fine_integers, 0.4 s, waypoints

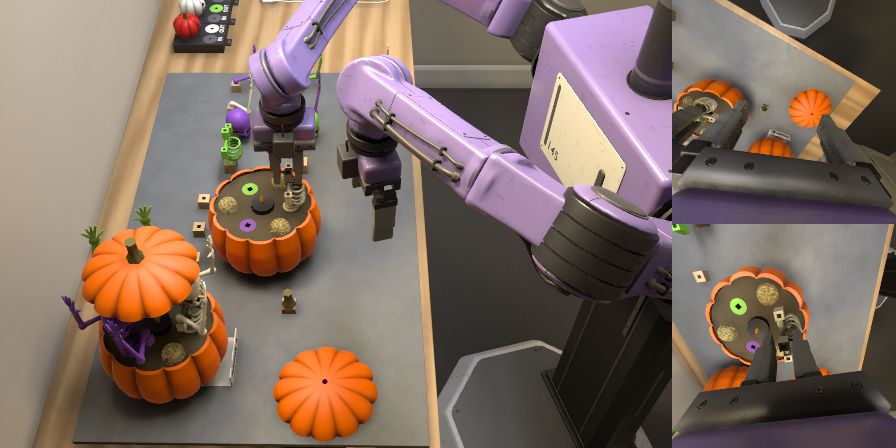R 513 -208 196, 1 0 -100, -98 22 -1, 24. L 424 -24 292, 0 0 -100, 0 100 0, 94. Base. Camera 638 666 1100, -15 -63 -76, -97 25 -2
51263,-20755,19641,-19593,24489,-101,2393,42411,-2371,29205,-21,31411,-4,9400,0,0,0

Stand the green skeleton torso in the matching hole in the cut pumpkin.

51430,-21281,23146,-19596,24482,-111,2393,42407,-2383,29200,-20,31410,-6,9400,-1,0,2
